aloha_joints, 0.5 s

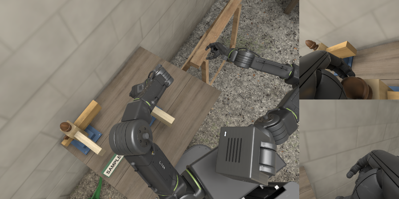R joints 32 79 -28 128 46 -54 95, 522 -291 236, 42 49 -77, 85 -51 14, 23, tips 12 15 104, 13 64 105, 6 37 62, -8 33 55, -18 33 50. L joints 142 11 -136 104 108 -79 129, 497 118 275, 0 0 -100, -50 -87 0, 36, tips 13 -11 104, 20 -60 106, 5 -60 106, -8 -34 55, -18 -33 50. Torso joints 676. Base. Camera 142 232 1147, 33 -15 -93, -53 -85 -6
[2.484, 0.187, -2.376, 1.820, 1.885, -1.375, 2.245, 0.45, 0.013, -0.011, 0.104, 0.020, -0.060, 0.106, 0.005, -0.060, 0.106, -0.008, -0.034, 0.055, -0.018, -0.033, 0.050, 0.551, 1.386, -0.485, 2.229, 0.808, -0.940, 1.658, 0.28, 0.012, 0.015, 0.104, 0.013, 0.064, 0.105, 0.006, 0.037, 0.062, -0.008, 0.033, 0.055, -0.018, 0.033, 0.050, 0.676, 0.000, 0.000, 0.000]

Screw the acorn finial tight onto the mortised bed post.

[2.514, 0.305, -2.360, 1.963, 1.694, -1.219, 2.027, 0.22, 0.014, -0.035, 0.100, 0.019, -0.048, 0.103, 0.005, -0.049, 0.102, -0.008, -0.034, 0.053, -0.018, -0.033, 0.048, 0.551, 1.386, -0.485, 2.230, 0.807, -0.940, 1.658, 0.29, 0.012, 0.015, 0.105, 0.013, 0.064, 0.105, 0.006, 0.037, 0.062, -0.008, 0.033, 0.055, -0.018, 0.033, 0.049, 0.676, 0.000, 0.000, 0.000]
